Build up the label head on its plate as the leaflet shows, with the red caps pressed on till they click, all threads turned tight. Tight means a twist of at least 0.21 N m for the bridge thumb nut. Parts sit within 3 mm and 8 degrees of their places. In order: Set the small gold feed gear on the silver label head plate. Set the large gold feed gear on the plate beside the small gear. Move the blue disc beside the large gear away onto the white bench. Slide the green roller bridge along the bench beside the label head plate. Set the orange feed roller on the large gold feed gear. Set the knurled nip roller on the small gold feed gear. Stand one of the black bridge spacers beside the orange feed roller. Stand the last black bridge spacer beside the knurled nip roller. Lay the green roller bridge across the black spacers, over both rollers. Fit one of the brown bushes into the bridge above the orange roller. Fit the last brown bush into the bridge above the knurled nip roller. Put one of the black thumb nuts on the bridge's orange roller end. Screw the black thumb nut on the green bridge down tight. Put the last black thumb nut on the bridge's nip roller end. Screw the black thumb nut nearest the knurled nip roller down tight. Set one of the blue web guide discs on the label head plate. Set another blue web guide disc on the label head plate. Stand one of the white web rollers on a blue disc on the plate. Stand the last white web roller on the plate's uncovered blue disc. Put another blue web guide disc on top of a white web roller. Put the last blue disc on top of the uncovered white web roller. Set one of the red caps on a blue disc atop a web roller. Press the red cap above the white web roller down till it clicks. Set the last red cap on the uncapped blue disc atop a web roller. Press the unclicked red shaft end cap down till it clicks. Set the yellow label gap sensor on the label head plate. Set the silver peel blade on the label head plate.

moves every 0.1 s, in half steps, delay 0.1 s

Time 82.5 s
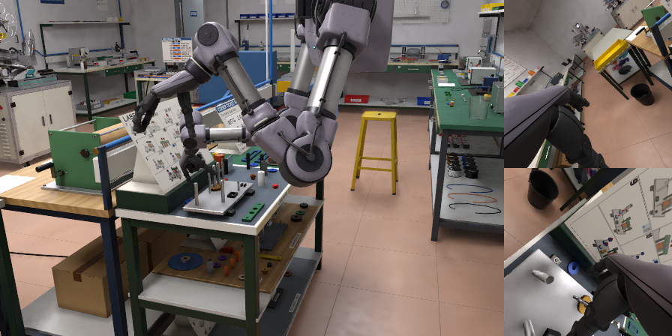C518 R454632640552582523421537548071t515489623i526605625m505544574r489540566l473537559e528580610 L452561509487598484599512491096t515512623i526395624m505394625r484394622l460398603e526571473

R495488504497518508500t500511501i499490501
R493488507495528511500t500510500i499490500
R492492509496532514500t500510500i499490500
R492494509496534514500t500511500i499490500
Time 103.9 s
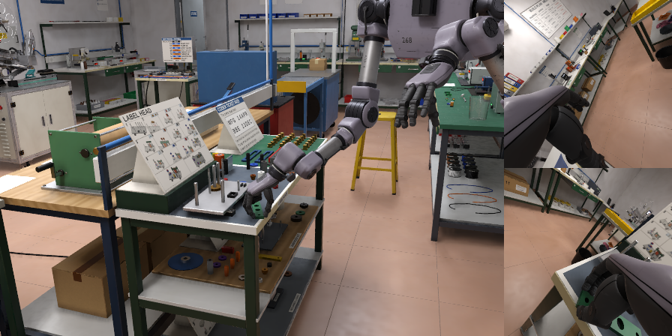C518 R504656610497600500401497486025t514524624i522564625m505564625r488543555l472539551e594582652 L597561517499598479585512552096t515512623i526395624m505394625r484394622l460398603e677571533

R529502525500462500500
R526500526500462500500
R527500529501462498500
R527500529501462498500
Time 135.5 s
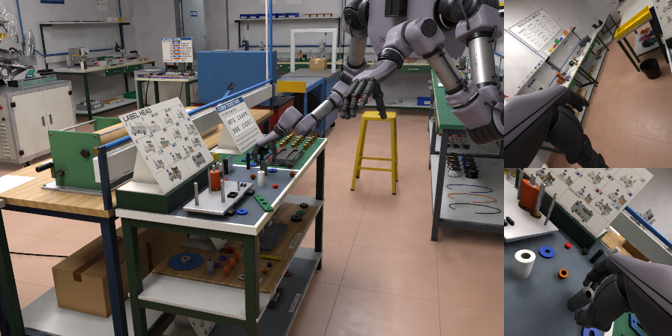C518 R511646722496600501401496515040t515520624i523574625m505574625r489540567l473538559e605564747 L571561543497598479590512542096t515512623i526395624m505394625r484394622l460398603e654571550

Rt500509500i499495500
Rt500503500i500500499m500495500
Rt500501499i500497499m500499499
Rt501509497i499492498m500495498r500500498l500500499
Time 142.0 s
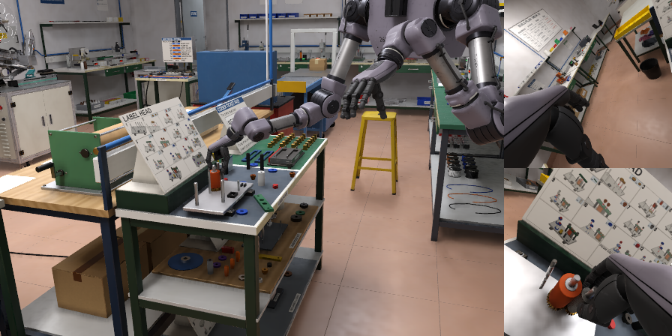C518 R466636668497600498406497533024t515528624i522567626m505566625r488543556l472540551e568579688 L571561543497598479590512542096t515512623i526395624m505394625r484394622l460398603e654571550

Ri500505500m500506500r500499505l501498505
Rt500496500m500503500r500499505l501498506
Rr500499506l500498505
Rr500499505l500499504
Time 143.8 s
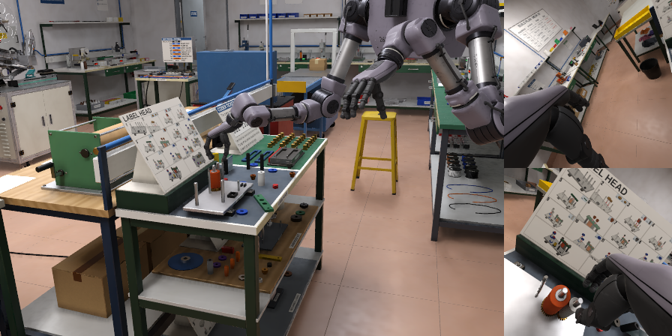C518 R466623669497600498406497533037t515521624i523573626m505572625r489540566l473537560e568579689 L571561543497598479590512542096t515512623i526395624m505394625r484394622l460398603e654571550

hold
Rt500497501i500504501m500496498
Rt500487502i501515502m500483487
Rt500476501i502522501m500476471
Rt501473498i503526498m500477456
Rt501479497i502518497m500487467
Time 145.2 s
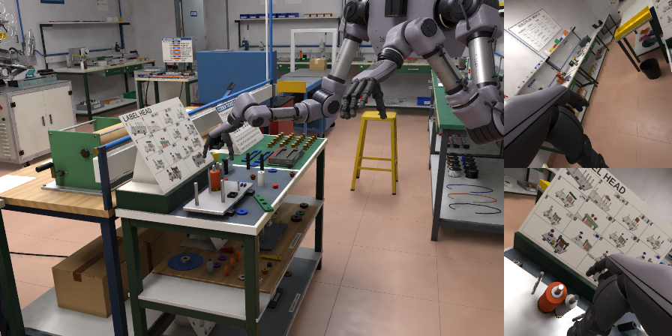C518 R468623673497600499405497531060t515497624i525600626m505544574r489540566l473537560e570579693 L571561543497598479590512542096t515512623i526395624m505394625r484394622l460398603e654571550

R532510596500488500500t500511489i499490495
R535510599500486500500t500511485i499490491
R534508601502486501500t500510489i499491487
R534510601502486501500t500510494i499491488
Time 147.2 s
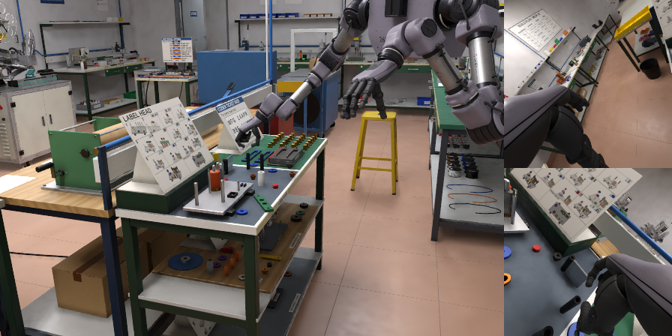C518 R493635745496600500400496498014t516526608i523566610m505544574r489540566l473537560e585544763 L571561543497598479590512542096t515512623i526395624m505394625r484394622l460398603e654571550

R501548503
R502552497
R499538497
R499522502
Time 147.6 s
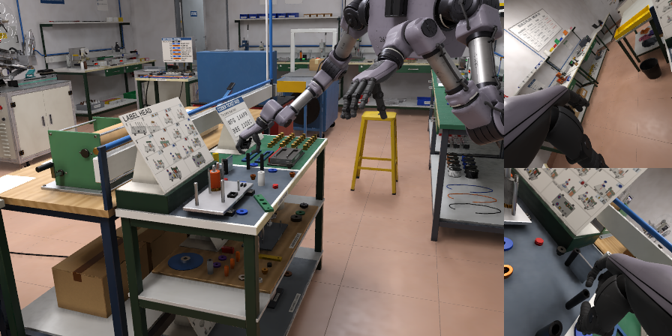C518 R493644745497600500400497498014t516526608i523566610m505544574r489540566l473537560e587552758 L572561543497598479590512542096t515512623i526395624m505394625r484394622l460398603e654571550

hold
hold
Rt500501500i500498500
Rt500505500i500495500
Ri500494500
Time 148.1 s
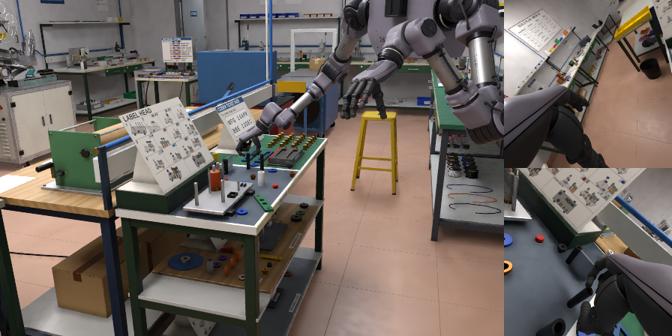C518 R493646746496600500400496498014t516526608i523566610m505544574r489540566l473537560e587555755 L571561543497598479590512542096t515512623i526395624m505394625r484394622l460398603e654571550

Ri500494500
Rt500502500i500494500
Ri500495500
Rt500498500i500499499
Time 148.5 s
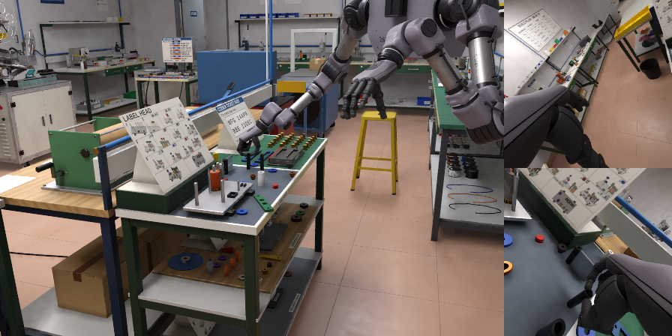C518 R493646746496600500400496498006t516531608i522560610m505544574r489540566l473537560e587555755 L571561543497598479590512542096t515512623i526395624m505394625r484394622l460398603e654571550

Rt500502498i500497497m500500499r500500499l500500499
Rt501505497i500496496m500500497r500500497l500500497
Rt501506497i500495497
Rt501507498i500494498m500500497r500500497
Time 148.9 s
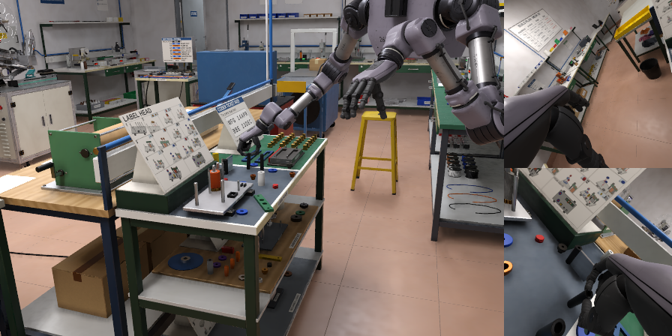C518 R493646746496600500400496498005t516531608i522557609m505544573r489540565l473537558e587555755 L571561543497598479590512542096t515512623i526395624m505394625r484394622l460398603e654571550

Rm500500497r500500497l500500498
Rm500500497l500500498
Rm500500497r500500497l500500498
Rm500500497r500501497l500500498
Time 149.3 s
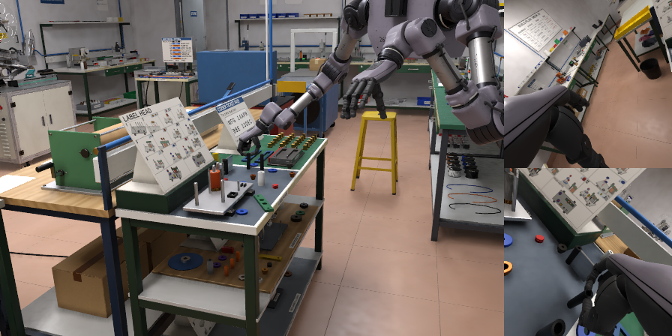C518 R493646746496600500400496498004t515532608i522557609m505544569r489540561l473537555e587555755 L571561543497598479590512542096t515512623i526395624m505394625r484394622l460398603e654571550

R500496500
R500482500m500500497r500501497l500501498
R500462500
R495438492m500500497r500501498l500501498
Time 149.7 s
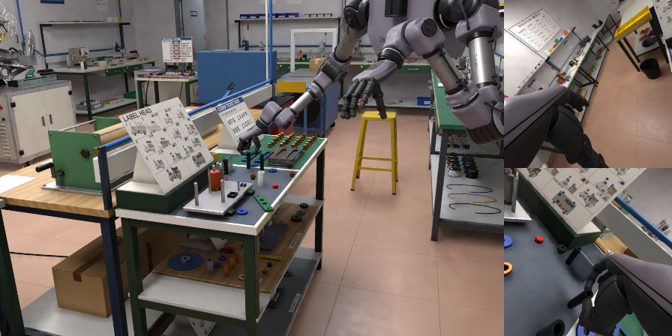C518 R493644745496600500400496499004t515532608i522557610m505544566r488541558l473538553e587554756 L572561543497598479590512542096t515512623i526395624m505394625r484394622l460398603e654571550

R490422478
R481422451501498498500
R473430429501496498500m500501499r500501500l500501499
R468442414500494500500
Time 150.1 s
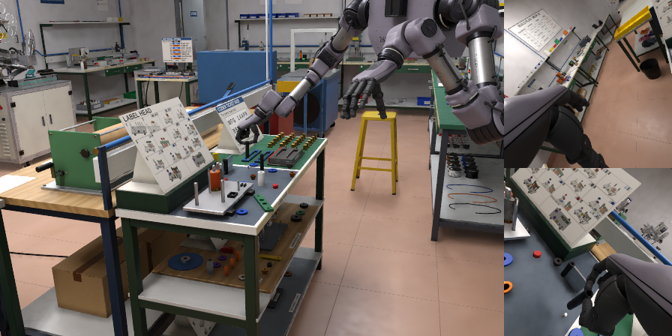C518 R492632742496600501400496498004t515532608i522557610m505544563r488542556l473539552e583540765 L571561543497598479590512542096t515512623i526395624m505394625r484394622l460398603e654571550

R466452411500494500500
R467462409498494499500
R466464403498494499500
R465468405500494500500
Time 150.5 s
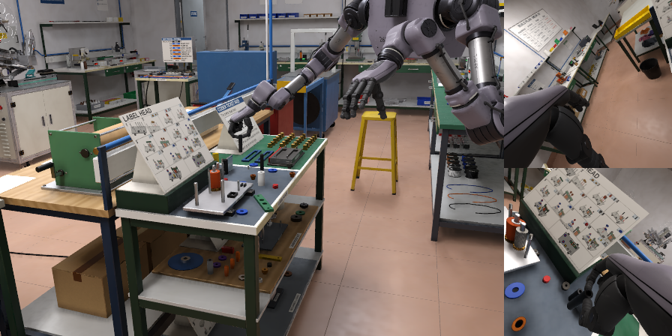C518 R484619722497600500400497494005t515532608i522557610m505545562r488543556l472540551e578545761 L572561543497598479590512542096t515512623i526395624m505394625r484394622l460398603e654571550

R465472405
R462474401500496500500
R463478404500494500500
R462480401500494500500
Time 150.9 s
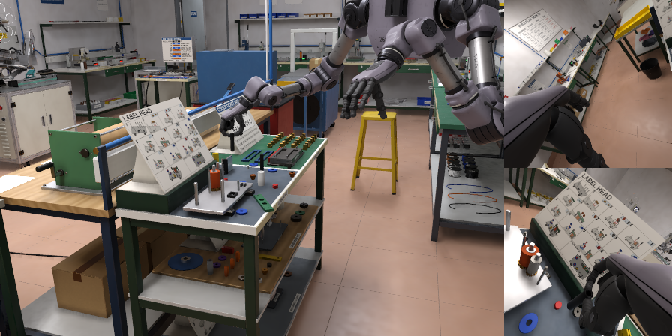C518 R478614705497600500400497491005t515532608i522557610m505545562r488543556l472540551e575563743 L571561543497598479590512542096t515512623i526395624m505394625r484394622l460398603e654571550

R462482401500494500500
R462486401500494500500
R462488401
R464492402500496500500
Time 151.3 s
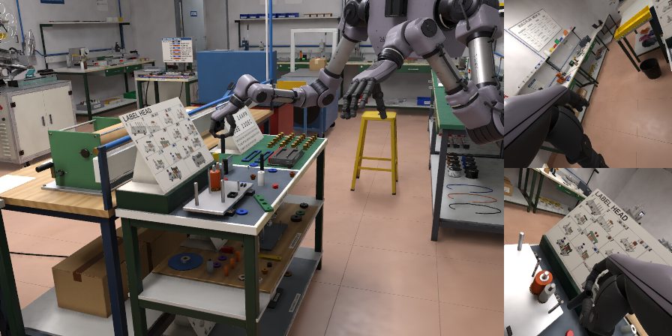C518 R470610684497600500401497487005t515532608i522557610m505545562r488543556l472540551e568575717 L572561543497598479590512542096t515512623i526395624m505394625r484394622l460398603e654571550

R465494405500494500500
R467498416501494503500
R473504429501496503500
R483512452500498500500
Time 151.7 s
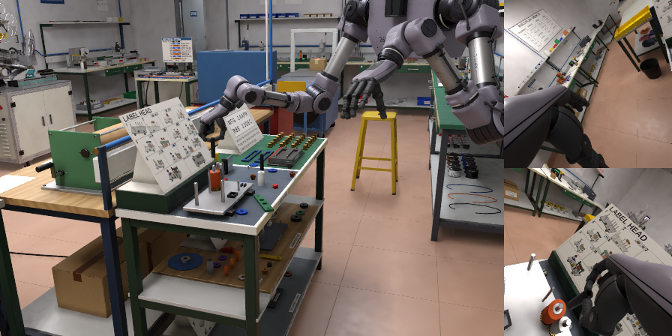C518 R461608662497600500402497482005t515532608i522557610m505545562r488543556l472540551e561576694 L571561543497598479590512542096t515512623i526395624m505394625r484394622l460398603e654571550

R489512472
R496508488
R499506494
hold
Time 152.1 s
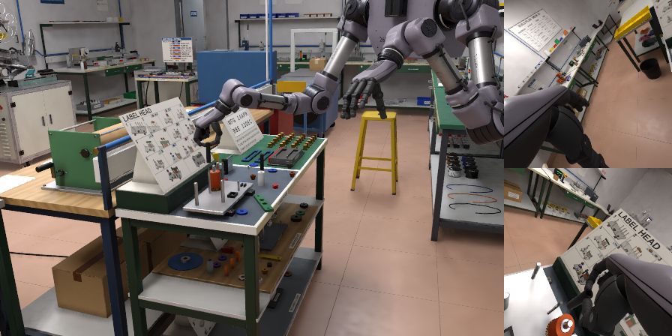C518 R458610655497600500402497481005t515532608i522557610m505545562r488543556l472540551e559575686 L571561543497598479590512542096t515512623i526395624m505394625r484394622l460398603e654571550

hold
hold
R500506486498500499500
R501512472
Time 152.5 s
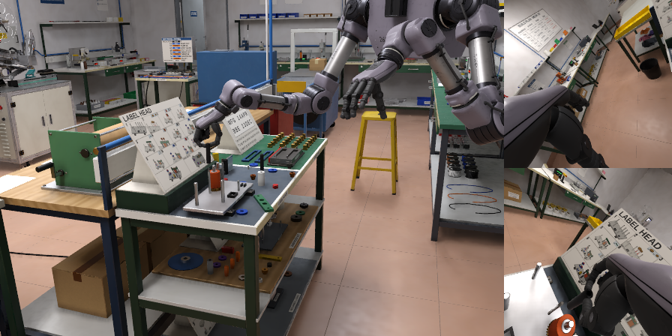C518 R458611654497600500402497482005t515532608i522557610m505545562r488543556l472540551e559575686 L571561543497598479590512542096t515512623i526395624m505394625r484394622l460398603e654571550

R501514475499500497500
R501512491
R499510502
R501508503
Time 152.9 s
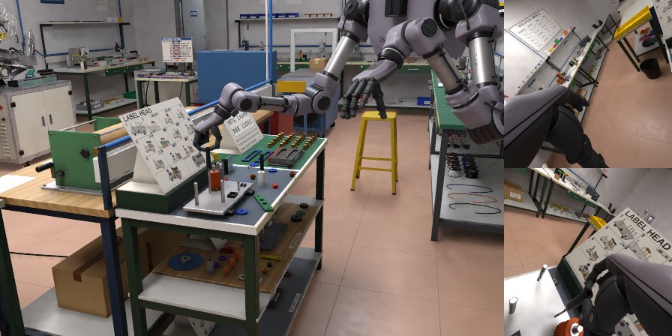C518 R458613650499600499402499482005t515532608i522557610m505545562r488543556l472540551e559574683 L571561543497598479590512542096t515512623i526395624m505394625r484394622l460398603e654571550

R502508501
R500508500
hold
hold
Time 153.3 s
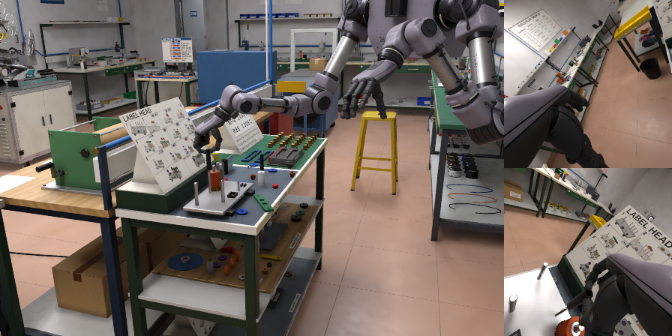C518 R459615651499600499402499482005t515532608i522557610m505545562r488543556l472540551e559574683 L571561543497598479590512542096t515512623i526395624m505394625r484394622l460398603e654571550

hold
R500514500
R500528500
R501544498
R500552500
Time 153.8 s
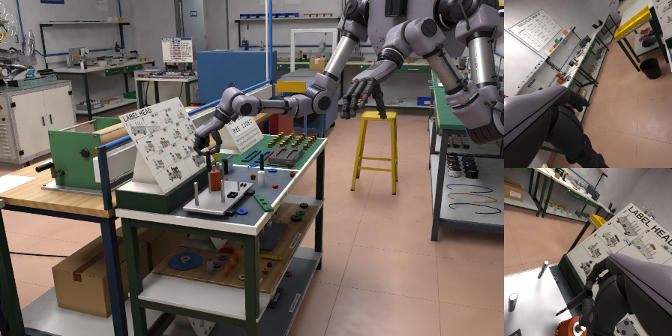C518 R458618651499600499402499482005t515532608i522557610m505545562r488543556l472540551e559574682 L571561543497598479590512542096t515512623i526395624m505394625r484394622l460398603e654571550

R500558500
R500560500
R501556498
R501546498
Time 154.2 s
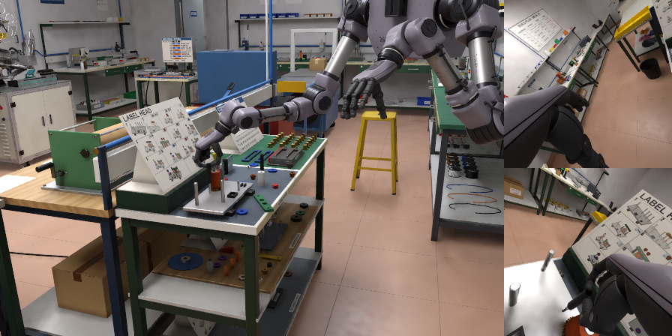C518 R458630651499600499402499482005t515532608i522557610m505545562r488543556l472540551e559574681 L571561543497598479590512542096t515512623i526395624m505394625r484394622l460398603e654571550

R501536498
R501526498t502505498i500495498l500501500
R500514500t501502499i500498499
Rt500499500i500501500l500499500
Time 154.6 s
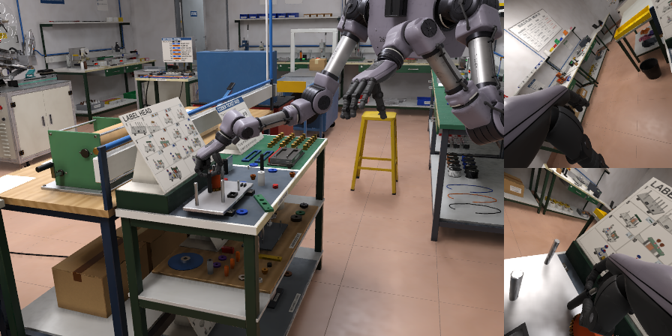C518 R458638651499600499402499482005t515532608i522557610m505545562r488543556l472540551e559574680 L571561543497598479590512542096t515512623i526395624m505394625r484394622l460398603e654571550

Rl500499500
Rt500499500i500501500
Rt500499500i500501500
Rt500497500i500503500
Rt501493501i501507499m500499503r500499503l500499502
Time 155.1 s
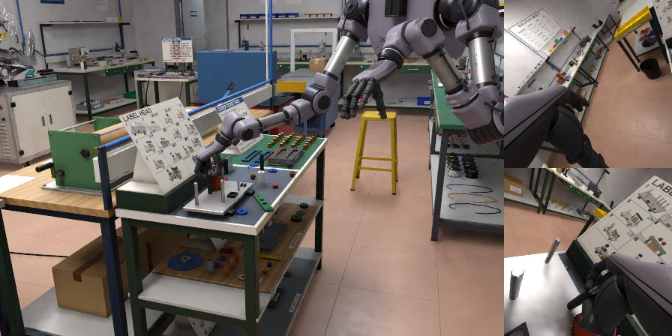C518 R458638651499600499402499482008t515530608i522559610m505545562r488543556l472539551e559574680 L571561543497598479590512542096t515512623i526395624m505394625r484394622l460398603e654571550

Rt501496500m500498507r500499505l500499504
Rt500499500i500504500m500499508r500499505l500499506
Rt500502500m500499507r500499505l500500506
Rt500502500m500500505r500499504l500499504
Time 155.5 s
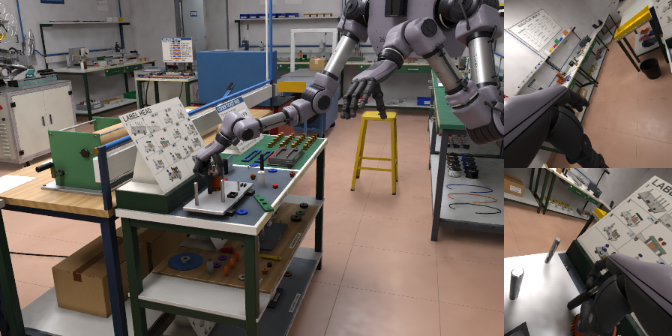C518 R458638651499600499402499482014t515526608i523565609m505543570r488542561l473538556e559574680 L571561543497598479590512542096t515512623i526395624m505394625r484394622l460398603e654571550

Rr500498504l500500503
hold
Rm500500501l500500501
R500498500r500500501
R500478500
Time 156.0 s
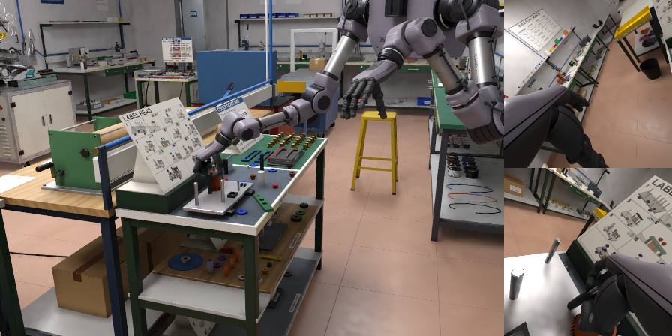C518 R458638651499600499402499482013t515527608i523565610m505543573r489540565l473538559e559574680 L571561543497598479590512542096t515512623i526395624m505394625r484394622l460398603e654571550

R502456504t500499500i500501500
R516446531499504502500
R535450562500510500500
R549466587500514500500
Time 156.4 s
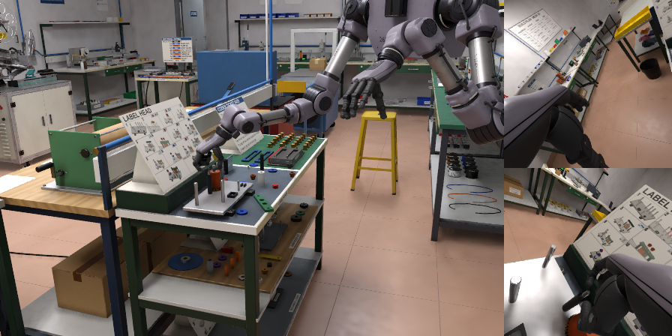C518 R459631653498600499402498483013t515527608i523566610m505543574r489540566l473538560e561576683 L571561543497598479590512542096t515512623i526395624m505394625r484394622l460398603e654571550

R551480595500516500500
R554492599500516500500
R554496599500516500500
R555500600500516500500
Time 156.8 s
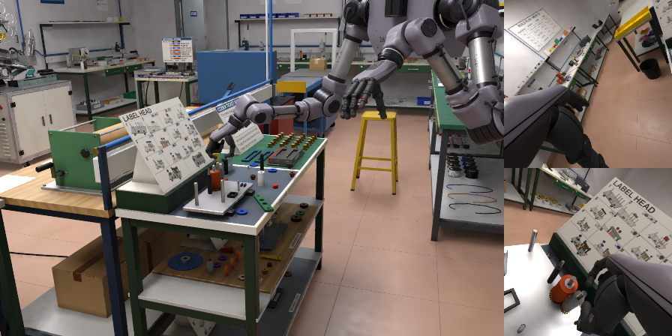C518 R470625672497600499400497494014t515526608i523566610m505543574r489540566l473538560e573580702 L571561543497598479590512542096t515512623i526395624m505394625r484394622l460398603e654571549

R555502600500516500500
R555506600500516500500
R554508599500516500500
R554510599500518500500
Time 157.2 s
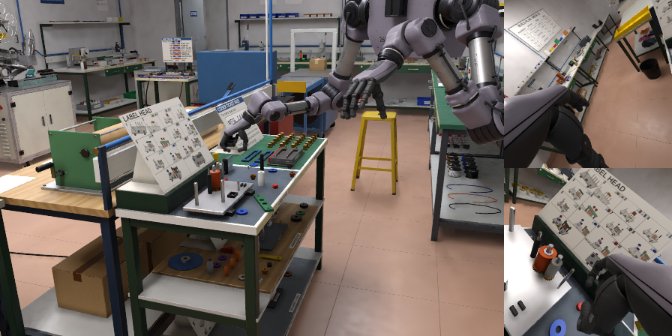C518 R482626693497600499400497505014t515526608i523566610m505543574r489540566l473538560e583576725 L571561543497598480590512542096t515512623i526395624m505394625r484394622l460398603e654571549

R552510598500516500500
R554512599500516500500
R554514599500516500500
R555518600500518500500
